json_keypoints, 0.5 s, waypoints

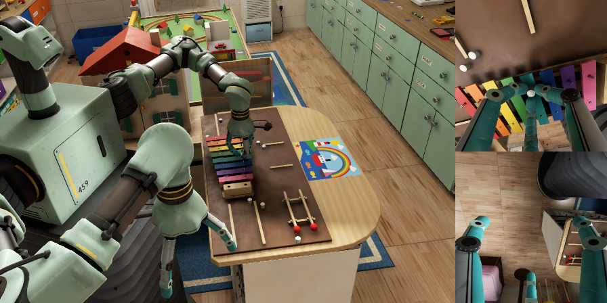R 427 -148 299, 0 0 -100, 0 100 0, 142, tips 0 -82 147, 71 41 147, -71 41 147. L 313 463 68, 0 0 -100, 62 -78 0, 16, tips 0 15 146, 13 -7 146, -15 -9 146. Base. Camera 701 -541 863, -33 74 -59, 93 35 -7
{"right": {"points": [427.6, -147.6, 418.5, 427.3, -228.8, 298.6, 427.3, -66.7, 298.4], "thumb": [0.0, -81.8, 146.7], "index": [70.7, 40.8, 146.7], "middle": [-70.7, 40.8, 146.7]}, "left": {"points": [313.0, 462.5, 188.1, 323.6, 448.8, 68.0, 301.5, 476.7, 68.2], "thumb": [0.0, 15.0, 145.6], "index": [13.0, -7.4, 146.0], "middle": [-15.1, -8.9, 145.7]}, "base": [0.0, 0.0, 0.000]}

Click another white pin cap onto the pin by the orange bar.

{"right": {"points": [427.4, -147.8, 418.5, 427.3, -228.8, 298.5, 427.3, -66.7, 298.5]}, "left": {"points": [236.0, 513.4, 213.3, 252.0, 497.1, 93.3, 220.0, 529.8, 93.3], "thumb": [0.0, 20.5, 146.6], "index": [18.1, -10.8, 146.1], "middle": [-18.0, -10.4, 146.7]}}
